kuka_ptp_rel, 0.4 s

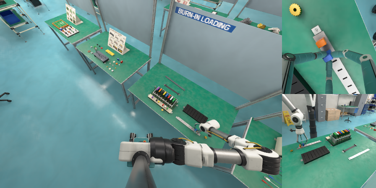R joints 22 104 -79 115 76 -34 -60, 218 -616 48, 0 0 -100, 17 99 0, 12, tips 0 -13 199, 10 6 199, -11 7 199. Torso joints 491. Base. Camera 38 -12 1198, 48 2 -88, 3 -100 -1

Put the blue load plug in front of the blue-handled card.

PTP_REL {A1 1.64, A2 4.24, A3 6.07, A4 7.05, A5 2.50, A6 -6.84, A7 2.25}
GRIP(0.0)
